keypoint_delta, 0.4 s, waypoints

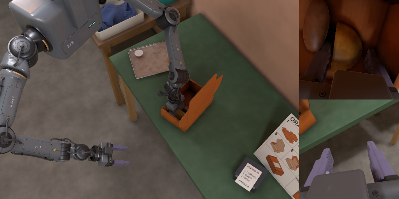R -205 1429 597, 86 50 10, 12 0 -99, 60. L 47 1595 902, 13 99 -11, -66 0 -76, 59. Base. Camera 1618, -6 85 53, 100 7 0

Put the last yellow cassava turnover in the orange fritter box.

R500500500500500500500500500 L528411531471480467471511463 B500500500
